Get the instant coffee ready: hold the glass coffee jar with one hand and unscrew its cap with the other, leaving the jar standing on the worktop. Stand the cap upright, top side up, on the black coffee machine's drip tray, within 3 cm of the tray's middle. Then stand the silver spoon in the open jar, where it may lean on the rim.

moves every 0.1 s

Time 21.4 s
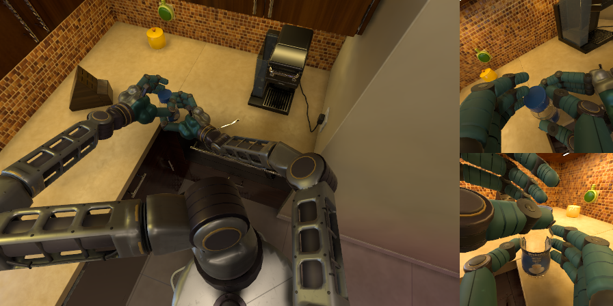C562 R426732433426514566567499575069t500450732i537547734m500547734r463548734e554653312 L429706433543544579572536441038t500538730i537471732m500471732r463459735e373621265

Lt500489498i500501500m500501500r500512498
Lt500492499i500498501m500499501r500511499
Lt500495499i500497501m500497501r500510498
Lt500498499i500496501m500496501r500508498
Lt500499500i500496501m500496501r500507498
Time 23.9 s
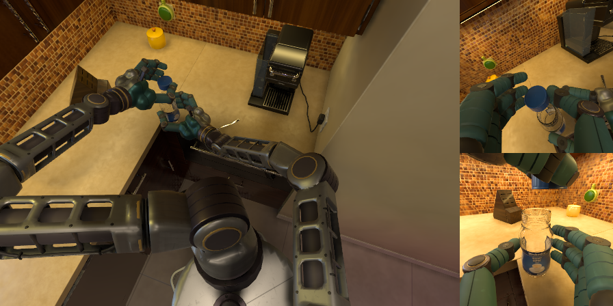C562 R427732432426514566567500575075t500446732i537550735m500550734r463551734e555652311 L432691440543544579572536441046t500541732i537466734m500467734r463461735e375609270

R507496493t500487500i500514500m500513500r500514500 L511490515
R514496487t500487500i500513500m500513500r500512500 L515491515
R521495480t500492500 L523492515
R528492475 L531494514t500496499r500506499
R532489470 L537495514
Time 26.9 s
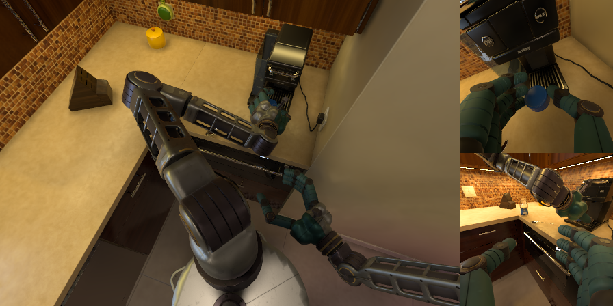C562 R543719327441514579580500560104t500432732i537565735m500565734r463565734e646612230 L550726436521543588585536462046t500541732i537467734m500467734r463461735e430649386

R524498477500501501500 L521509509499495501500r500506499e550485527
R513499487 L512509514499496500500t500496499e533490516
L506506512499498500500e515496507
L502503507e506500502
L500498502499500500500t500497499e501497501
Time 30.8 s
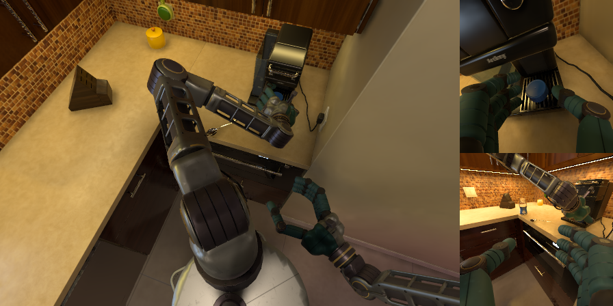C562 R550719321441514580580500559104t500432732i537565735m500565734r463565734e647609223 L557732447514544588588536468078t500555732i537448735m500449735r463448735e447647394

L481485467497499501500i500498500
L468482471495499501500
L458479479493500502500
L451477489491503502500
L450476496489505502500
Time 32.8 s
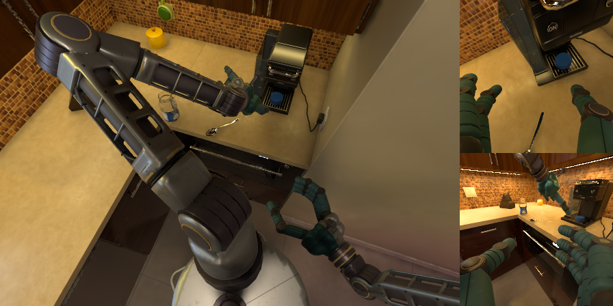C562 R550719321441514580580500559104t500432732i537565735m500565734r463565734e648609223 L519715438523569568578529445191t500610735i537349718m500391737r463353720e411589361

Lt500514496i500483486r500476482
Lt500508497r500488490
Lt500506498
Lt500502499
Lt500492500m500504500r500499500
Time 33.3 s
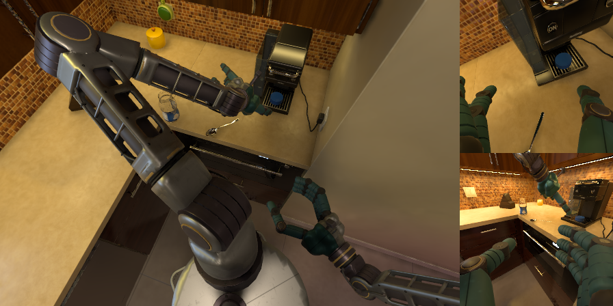C562 R550719321441514580580500559104t500432732i537565735m500565734r463565734e648609223 L519715438523569568578529444202t500619732i537336706m500384735r463336706e410589361

L499499498499500501500t500487500m500510500
L497501497498501503500t500489500m500511500
L496503496496501504500t500492499m500510499
L495504496495501505500t500493500m500510500
L495504496494501505500t500494500m500511500
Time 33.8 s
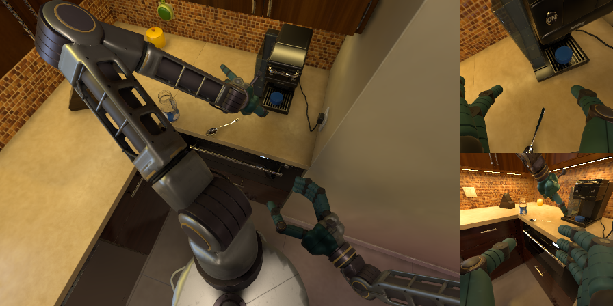C562 R550719321441514580580500559104t500432732i537565735m500565734r463565734e648609223 L517717437520574564575530442173t500603732i537336706m500402735r463335706e415584362

L495504495494501505500t500493500m500511500
L494504495494501505500t500493500m500511500
L494504494494501506500t500493500m500511500
L494504495494501506500t500492500m500511500
L495504495493501505500t500492500m500511500
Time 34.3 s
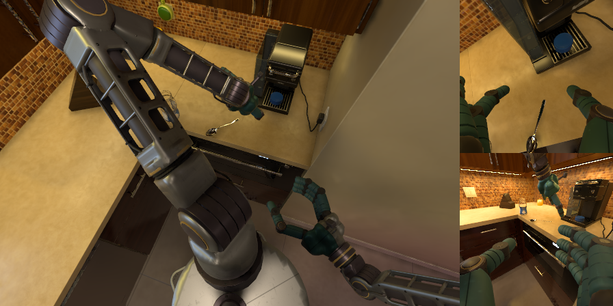C562 R550719321441514580581500559104t500432732i537565735m500565734r463565734e647609223 L514721435514582556572531437144t500592732i537336706m500420735r463336706e423574363

L494505496493502505500t500492500m500511500
L494504495493502505500t500491500m500512500
L494504495493502505500t500491500m500512500
L494504495493501504500t500490500m500512500
L494505496493502504500t500490500m500512500
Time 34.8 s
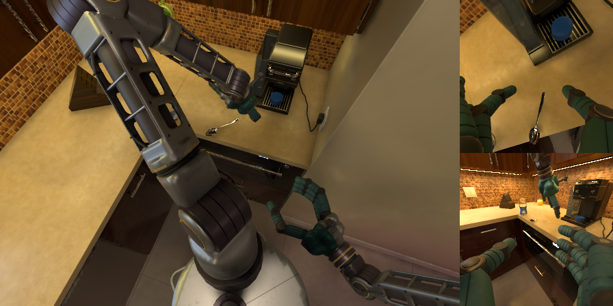C562 R550719321441514580580500559104t500432732i537565735m500565734r463565734e647609223 L511725433509589545567528432113t500580732i537336706m500438735r463336706e432567364

L493505495493502504500t500490500m500512500
L494504495493502504500t500490500m500512498
L494505495493502504500t500491500m500512490e517495507
L494505495493502504500t500489499m500512484
L494505496493502504500t500489500m500511480
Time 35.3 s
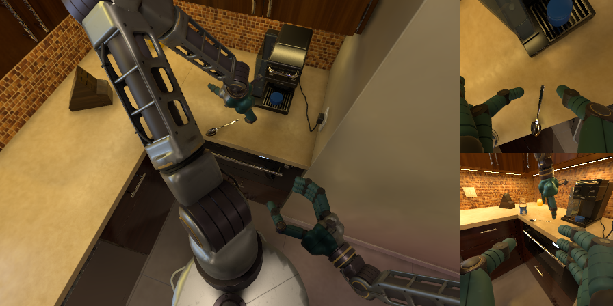C562 R550719321441514580580500559104t500432732i537565735m500565734r463565734e647610223 L508729430505594534563524426077t500565732i537336706m500460721r463336706e439563365

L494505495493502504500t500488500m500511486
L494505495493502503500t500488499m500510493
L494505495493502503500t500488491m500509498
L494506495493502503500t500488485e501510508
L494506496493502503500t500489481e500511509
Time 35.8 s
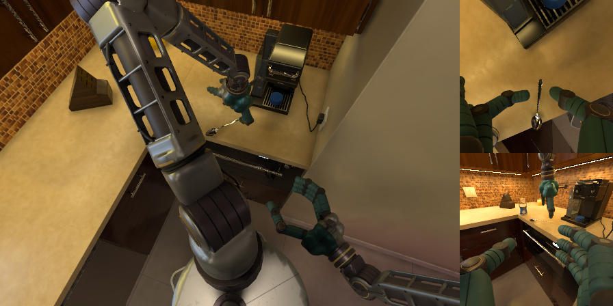C562 R550719321441514580580500559104t500432732i537565735m500565734r463565734e648609223 L505733428501598522558517421043t500545721i537336706m500473710r463336706e441565368

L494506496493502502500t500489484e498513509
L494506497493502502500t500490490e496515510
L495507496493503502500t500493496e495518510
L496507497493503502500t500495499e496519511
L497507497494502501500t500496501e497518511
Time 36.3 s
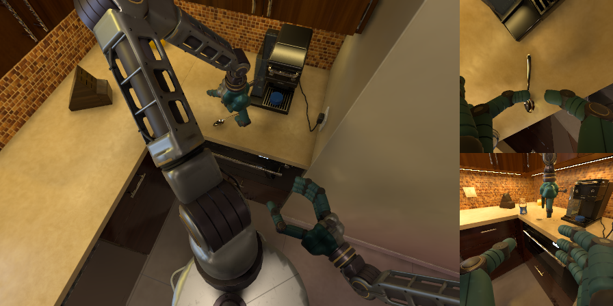C562 R550719321441514580580500559104t500432732i537565735m500565734r463565734e647609223 L503737427498600509554508416030t500532707i537336706m500474710r463336706e439572372

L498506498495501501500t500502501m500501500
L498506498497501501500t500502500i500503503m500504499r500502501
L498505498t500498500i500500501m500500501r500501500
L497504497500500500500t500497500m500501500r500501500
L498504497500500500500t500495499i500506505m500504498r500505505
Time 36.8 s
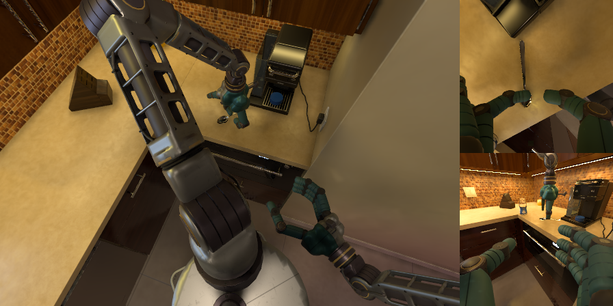C562 R550719321441514580580500559104t500432732i537565735m500565734r463565734e647610223 L502741426498600505553505415027t500530707i537336707m500476710r463338708e438577375

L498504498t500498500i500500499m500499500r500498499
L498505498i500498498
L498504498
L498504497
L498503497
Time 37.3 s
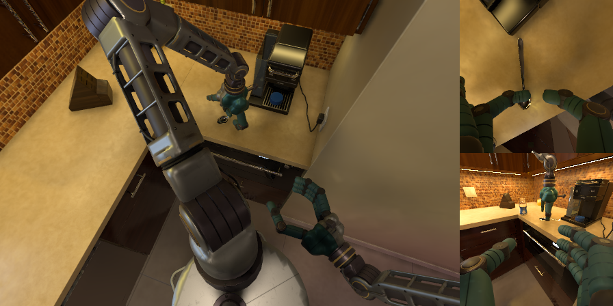C562 R550719321441514580580500559104t500432732i537565735m500565734r463565734e648610223 L501745425498600504553505415026t500529708i537336706m500475710r463336707e437580376

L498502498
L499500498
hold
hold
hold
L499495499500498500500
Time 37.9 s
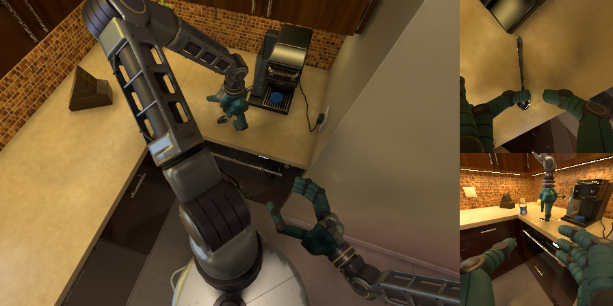C562 R550719321441514580580500559104t500432732i537565735m500565734r463565734e647610223 L501745425498600504553505415026t500529708i537336706m500475710r463336707e437580376

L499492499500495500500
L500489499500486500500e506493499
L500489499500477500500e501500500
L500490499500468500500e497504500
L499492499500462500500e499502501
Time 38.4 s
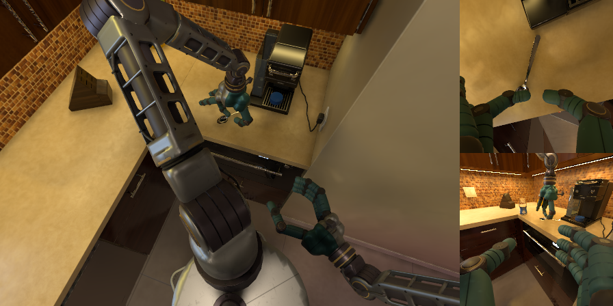C562 R550719321441514580580500559104t500432732i537565735m500565734r463565734e647609223 L501741425496600503581505442026t500529708i537336706m500475710r463336707e437578375

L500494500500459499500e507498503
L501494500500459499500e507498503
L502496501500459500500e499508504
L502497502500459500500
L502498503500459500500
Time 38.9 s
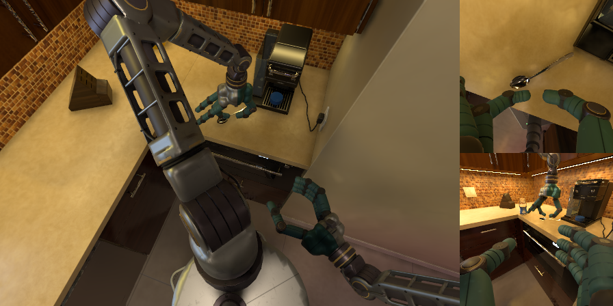C562 R550719321441514580580500559104t500432732i537565735m500565734r463565734e648609223 L502740426495600499599505515026t500529708i537336706m500475710r463336707e439578376

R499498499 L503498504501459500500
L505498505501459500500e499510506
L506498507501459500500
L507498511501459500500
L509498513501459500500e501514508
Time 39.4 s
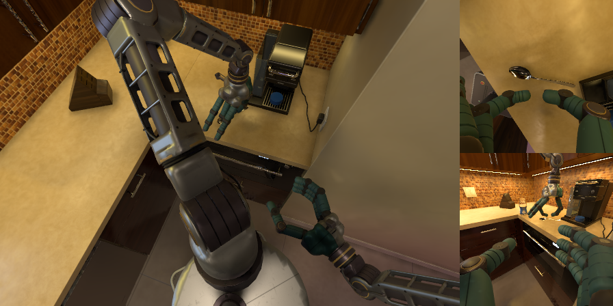C562 R550719321441514580580500559104t500432732i537565735m500565734r463565734e648610223 L505740431497600496561505579026t500529708i537336706m500475710r463336707e441581379

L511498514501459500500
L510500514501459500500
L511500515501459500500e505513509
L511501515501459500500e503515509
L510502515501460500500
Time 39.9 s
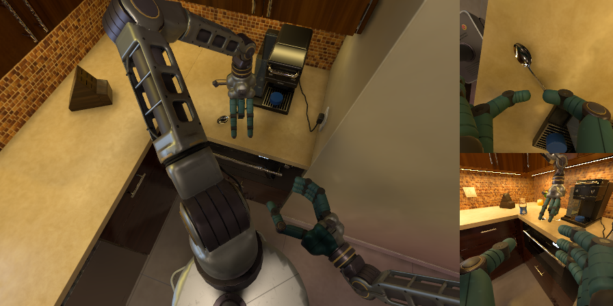C562 R550719321441514580580500559104t500432732i537565735m500565734r463565734e647610223 L511741439500600494488505599026t500529708i537336706m500475710r463336707e442588383

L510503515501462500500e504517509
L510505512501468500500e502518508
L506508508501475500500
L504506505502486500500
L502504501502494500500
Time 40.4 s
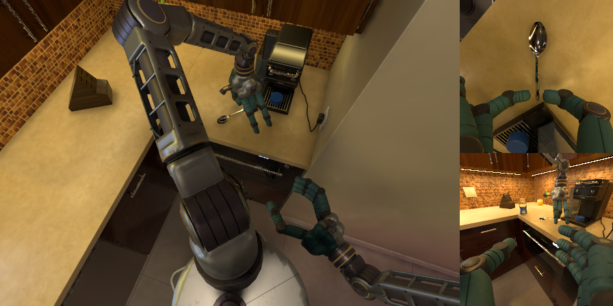C562 R550719320441514580580500559104t500432732i537565735m500565734r463565734e647609223 L515744444502600496445505583026t500529708i537336706m500475710r463336707e444594386

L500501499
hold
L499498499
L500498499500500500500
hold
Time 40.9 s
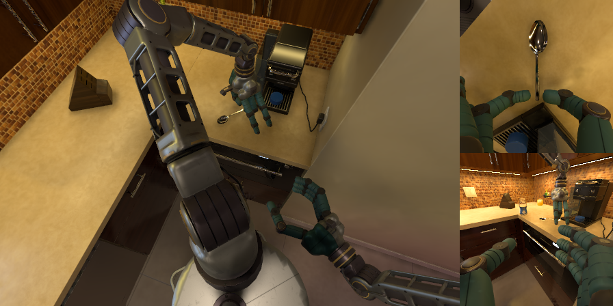C562 R550719320441514580580500559104t500432732i537565735m500565734r463565734e647609223 L515745445502600496444504583026t500529708i537336706m500475710r463336707e444594386

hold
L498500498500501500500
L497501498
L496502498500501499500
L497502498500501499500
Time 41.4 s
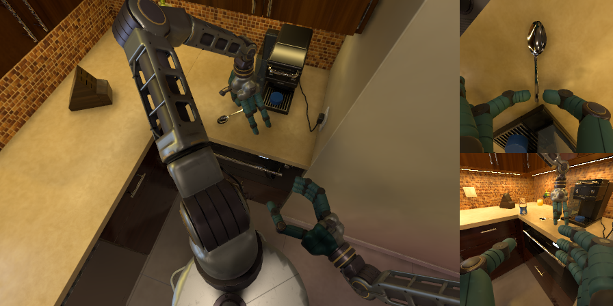C562 R550719320441514580580500559104t500432732i537565735m500565734r463565734e647609223 L514746444502600496445505584026t500529708i537336706m500475710r463336707e444595386

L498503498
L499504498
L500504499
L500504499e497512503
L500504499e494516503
